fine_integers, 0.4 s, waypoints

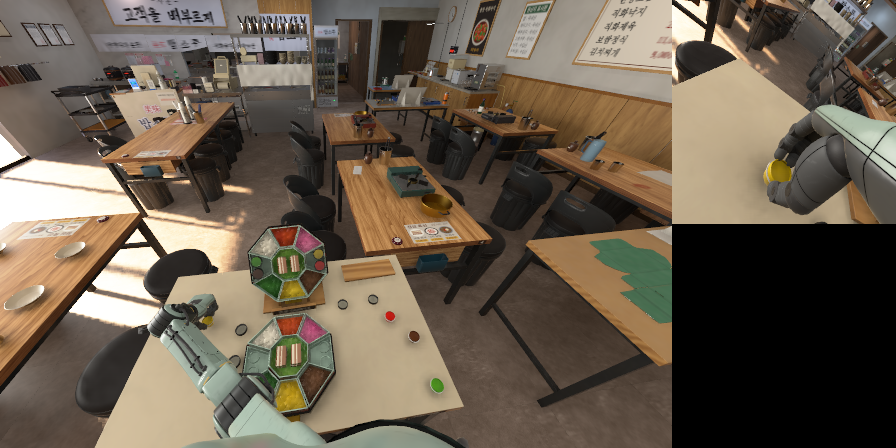R 125 704 853, 0 0 -100, 72 70 0, 30, tips 20 31 148, 30 80 150, 8 81 150, -14 50 70. Base. Head 38 40. Camera 97 53 1684, 60 47 -64, 61 -79 0
12486,70401,85330,-12212,-28898,-34,3029,1975,3071,14812,3046,7952,14971,814,8070,14975,-1358,5019,6976,0,0,0,6620,6978

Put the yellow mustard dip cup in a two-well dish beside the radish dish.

12765,69877,90018,-12460,-28782,-47,1571,2049,3762,14658,2985,7621,14962,809,7824,14874,-1359,5167,6690,11,-1,-2,6611,6978
